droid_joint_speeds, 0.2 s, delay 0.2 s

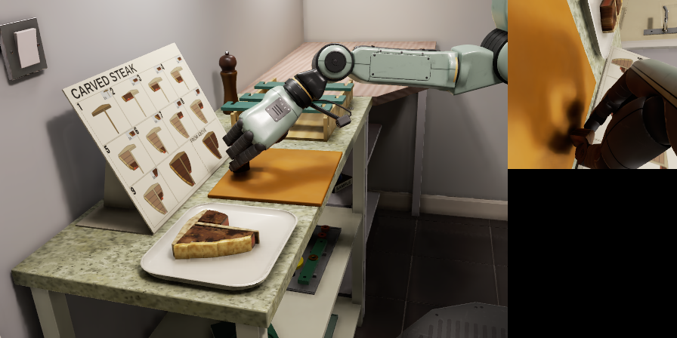R joints -21 -7 105 18 -45 -81, 556 211 33, 69 -13 -71, 19 98 0, 5, tips 20 37 148, 22 72 149, 8 52 86, -13 49 76. Torso joints 697. Camera 156 1116 437, 35 -85 -39, -93 -35 -7

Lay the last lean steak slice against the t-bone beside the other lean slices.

[0.06, 0.11, 0.19, 0.41, -0.59, -0.69, 1.00, 0.001, 0.005, 0.002, 0.002, -0.005, -0.003, 0.000, 0.001, -0.006, 0.000, 0.003, -0.009, 0.000]
